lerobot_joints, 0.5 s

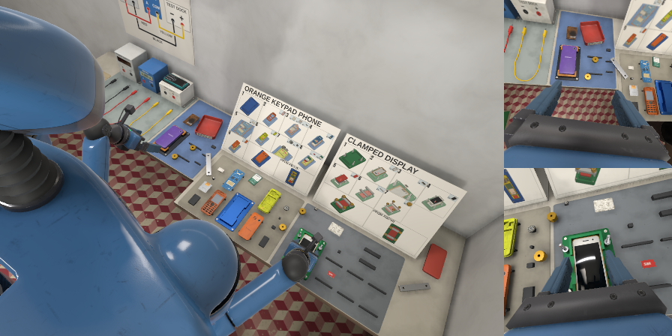R joints 24 -11 114 17 -64 154, 488 -329 843, 67 0 -74, 0 -100 0, 62. L joints 29 -5 138 22 -98 154, 452 329 988, 64 -7 -77, -11 -99 0, 94. Torso joints 672. Base. Camera -23 -342 1879, 54 27 -80, 54 -84 8
{"right_j1.pos": 23.6, "right_j2.pos": -11.5, "right_j3.pos": 114.5, "right_j4.pos": 17.3, "right_j5.pos": -64.4, "right_j6.pos": 154.5, "right_grip.pos": 66, "left_j1.pos": 29.5, "left_j2.pos": -5.2, "left_j3.pos": 137.8, "left_j4.pos": 22.4, "left_j5.pos": -97.6, "left_j6.pos": 154.4, "left_grip.pos": 100, "t1.pos": 672.5, "forward.pos": 0.0, "left.pos": 0.0, "turn_left.pos": 0.0}

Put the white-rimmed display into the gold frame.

{"right_j1.pos": 23.6, "right_j2.pos": -11.3, "right_j3.pos": 114.9, "right_j4.pos": 17.1, "right_j5.pos": -64.9, "right_j6.pos": 154.7, "right_grip.pos": 39, "left_j1.pos": 29.4, "left_j2.pos": -5.2, "left_j3.pos": 137.8, "left_j4.pos": 22.4, "left_j5.pos": -97.6, "left_j6.pos": 154.4, "left_grip.pos": 100, "t1.pos": 672.4, "forward.pos": 0.0, "left.pos": -0.1, "turn_left.pos": 0.0}
